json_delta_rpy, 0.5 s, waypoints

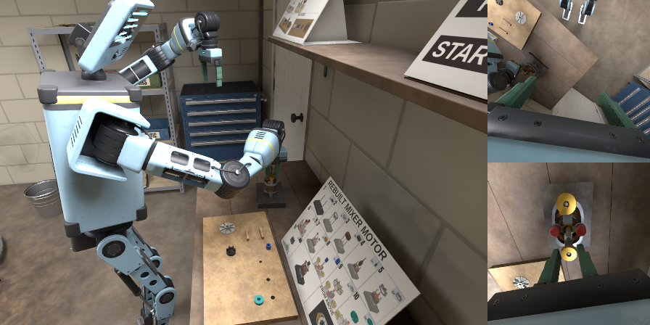R 550 -240 956, 0 0 -100, 93 -36 0, 30. L 431 11 1317, 0 0 -100, 0 100 0, 110. Base. Camera -54 -992 1547, 46 74 -48, 84 -54 -2

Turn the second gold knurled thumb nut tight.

{"right": {"position": {"x": 0.0, "y": 0.0, "z": 1.2}, "rotation": {"roll": 0.0, "pitch": -0.1, "yaw": 62.2}}, "left": {"position": {"x": 0.3, "y": 0.0, "z": -0.4}}}
